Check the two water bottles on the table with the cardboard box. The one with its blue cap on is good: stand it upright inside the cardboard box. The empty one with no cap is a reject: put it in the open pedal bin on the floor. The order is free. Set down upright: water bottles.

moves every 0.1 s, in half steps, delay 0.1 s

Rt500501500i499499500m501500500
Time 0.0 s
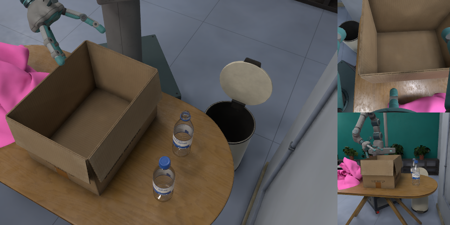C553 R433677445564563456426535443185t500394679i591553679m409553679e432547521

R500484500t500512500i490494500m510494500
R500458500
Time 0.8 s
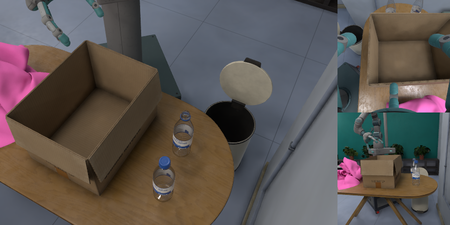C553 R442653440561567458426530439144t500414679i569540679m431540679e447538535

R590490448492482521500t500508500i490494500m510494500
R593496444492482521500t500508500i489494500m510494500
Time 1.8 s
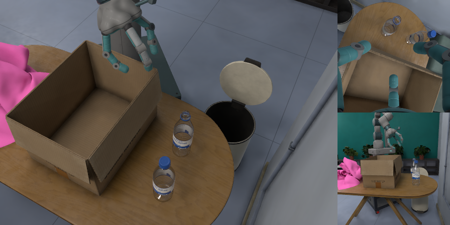C553 R493657410541585467448492415087t500444679i545526679m455526679e464540523

R587542449496488515500t500508498i486492496m514492496
R585548450493488514500t500504500i499499500m501500500
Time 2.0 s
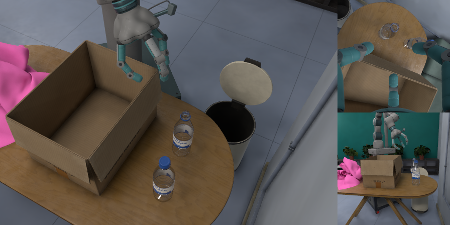C553 R503662404537587468453488413081t500445679i542524678m458524678e468543517

R578550453493488514500t500512498i488493497m512493497
R570552457495490513500t500501501i506503502m494504502
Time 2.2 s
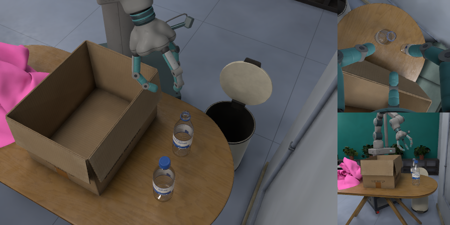C553 R512667399534589468458483411072t500451678i538522678m462522678e474547511

R557546465494492511500i505503501m495503501
R541538475495492509500
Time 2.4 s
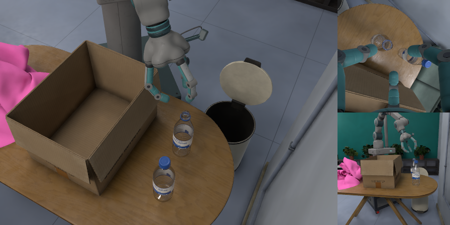C553 R517671396531589468461481410070t500453678i538522678m463522678e476550508

R523522483496496506500
R508510494
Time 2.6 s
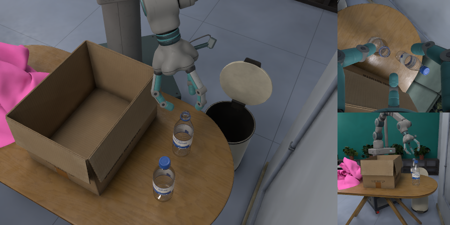C553 R521675393529590467465479409079t500451679i542524679m458524679e480553504

R500502500
hold
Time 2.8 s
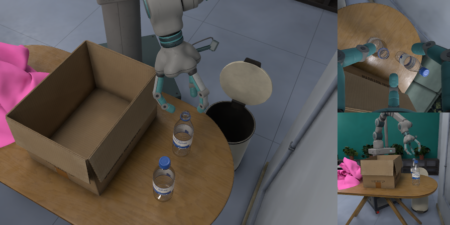C553 R522675393528590467464478409079t500450679i543525679m457525679e481554504

hold
hold
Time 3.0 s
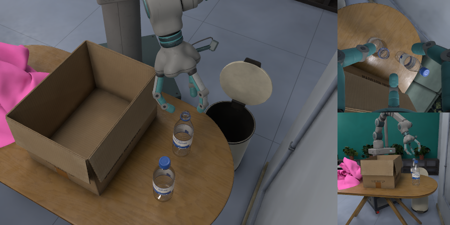C553 R521675393529590467464478409080t500450679i543525679m457525679e481554504

R496524500t500505500i496498500m504498500
R492548502502498499500
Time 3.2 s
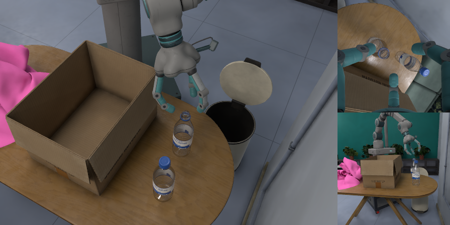C553 R521676393529590467464478409079t500450679i543525679m457525679e481554504

R493560503t500505500i496498500m504498500
R496554502t500501500i499500500m500499500
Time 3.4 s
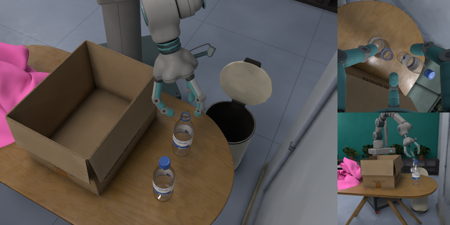C553 R520682393529590468465479409072t500455679i540523679m460523679e481556502

R498550501t500508498i490494497m510494497
R498536501t500502500i498499500m502499500
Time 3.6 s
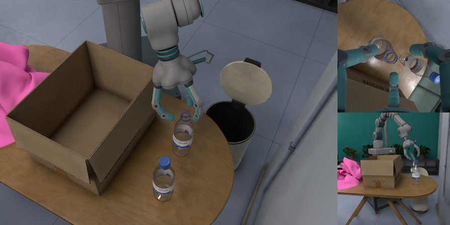C553 R520689393529590468465479409068t500457678i538522678m462522678e482560498

R500516500t500509498i490494497m511494497
R500504500t500497501i503501502m497502502
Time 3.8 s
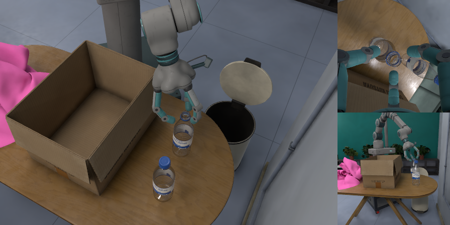C553 R520691393529590468465479409061t500460678i534520677m465520677e483561497

hold
Ri505503502
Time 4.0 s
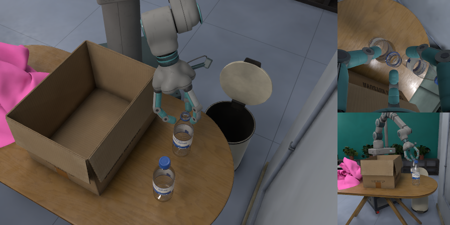C553 R520692393529590468465479409058t500461678i533519678m467519678e483561497

Rt500504501i497498501m503498501
Rt500504500
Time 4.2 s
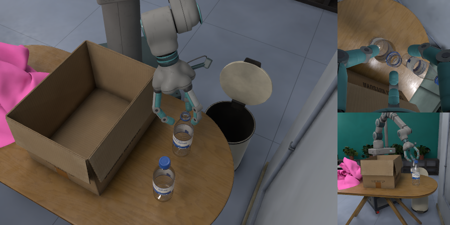C553 R520692393529590468465479409064t500458679i536521679m464521679e483561497

Rt500505500m505497500
Rt500505500i495497500m505497500
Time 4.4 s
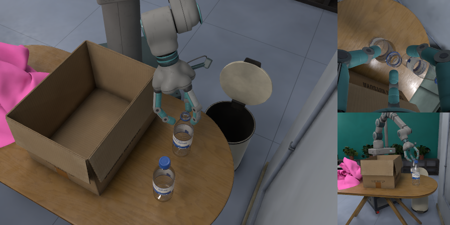C553 R520692393529590468465479409056t500462679i532518679m468519679e483561497

Rt500505500i495497500m505497500
Rt500505500i494497500m505497500
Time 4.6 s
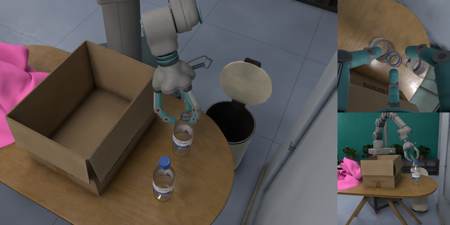C553 R520692393529590468465479409051t500464679i531517679m470518679e483561497

Rt500505500i494497500m505497500
Rt500505500i494497499m505497499
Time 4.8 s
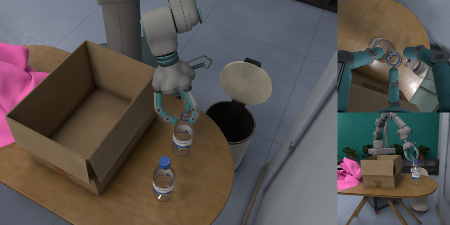C553 R520692393529590468465479409044t500467679i527516679m473516679e483561497

Rt500505500i494497499m505497499
Rt500505500i495497500m505497500
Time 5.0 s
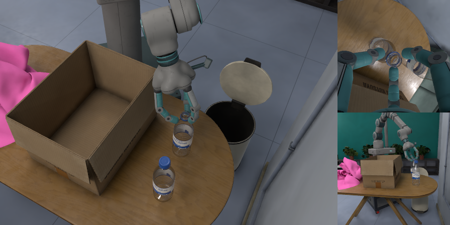C553 R520692393529590468465479409037t500471679i524514679m475514679e483561497

Rt500505500i496497500m504498500
Rt500505500i496497500m504498500
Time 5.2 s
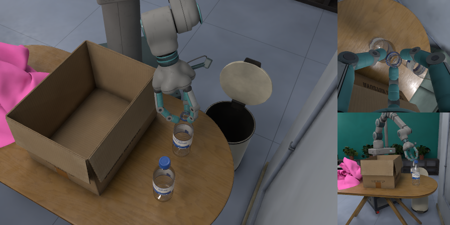C553 R520692393529590468465479409030t500474679i521512679m479512679e483561497

Rt500505500i495497500m505497500
Rt500505500i495497500
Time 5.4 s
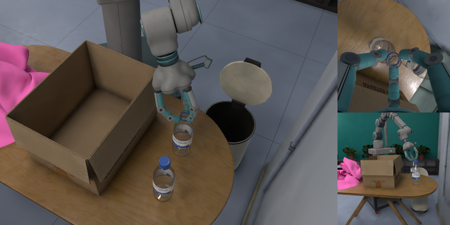C553 R520692393529590468465479409026t500476679i519511679m480512679e483561497

Rt500501499i498499499m501499499
Rt500504498i494497496m505497497
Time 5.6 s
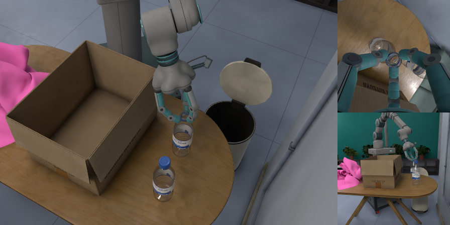C553 R520692393529590468465479409025t500477680i519511680m481511680e483561497

Rt500507496i490494493m509495494
Rt500509496i489494493m511494494
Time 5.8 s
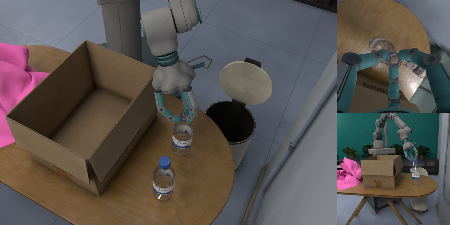C553 R520692394529590468465479409023t500478679i518510679m481511679e483561497

Ri490494494
Rm510495495
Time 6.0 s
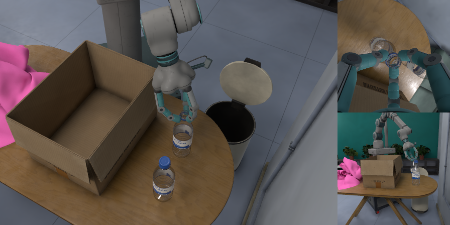C553 R520692394529590468465479409023t500478679i517510678m482510678e483561497

hold
hold
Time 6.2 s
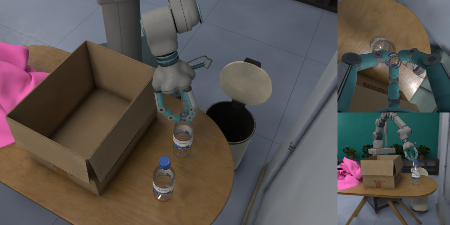C553 R520692394529590468465479409022t500478679i517510678m482511678e483561497

R496476511
R492450521
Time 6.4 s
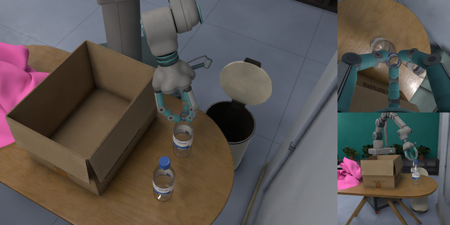C553 R520691394529590468465479409022t500478679i517510678m482511678e483561497

R490426527
R492418535500500500500
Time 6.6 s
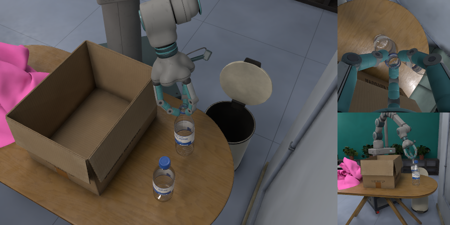C553 R519683397529590468465479409022t500478679i517510678m482511678e480555503

R508418547
R528434560i492495496m510494495
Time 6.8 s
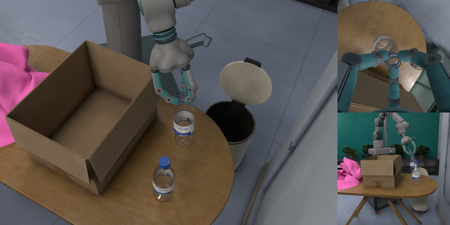C553 R518675401530590467465478409022t500478679i517510678m482511678e479552507

R551464569500494500500
R568490572500490500500
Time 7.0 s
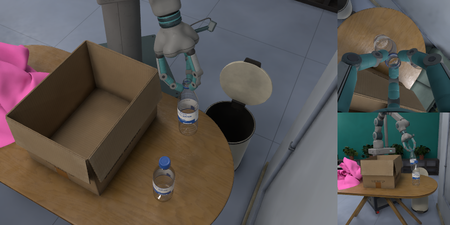C553 R524669410530590467466478408022t500478679i517510678m482510679e478545517

R575508573500490500500
R579510572500490500500
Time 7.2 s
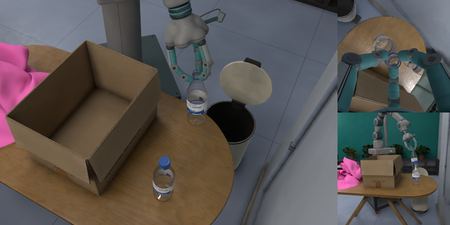C553 R531669416531590468469478408022t500478679i517510678m482510679e479545519

R579514572502490499500
R576512571502492499500
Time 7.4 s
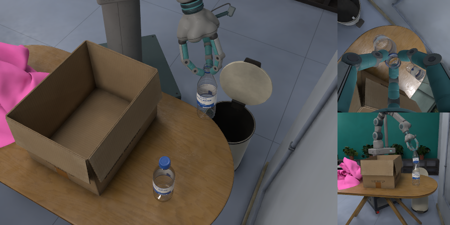C553 R541671426532590470473478406022t500478679i517510678m482510679e482544524

R576514571500492500500
R577514572500492500500
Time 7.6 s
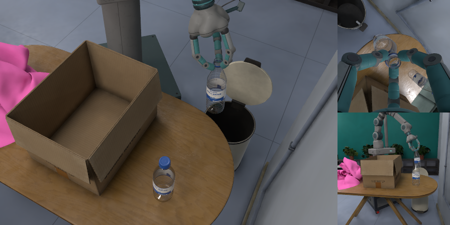C553 R548672431532590470475478406022t500478679i517510678m482510679e483543525

R577512572499492498500
R578510570501490497500
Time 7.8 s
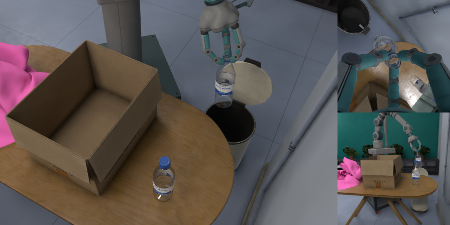C553 R558674441533590471479477405022t500478679i517510678m482510679e486543529

R578512570502490499500
R576518571500490500500
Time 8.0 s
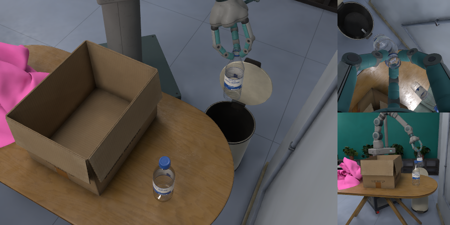C553 R567675449534590473482478404022t500478679i517510678m482510679e489544531

R574528570499490498500
R569542565501490497500
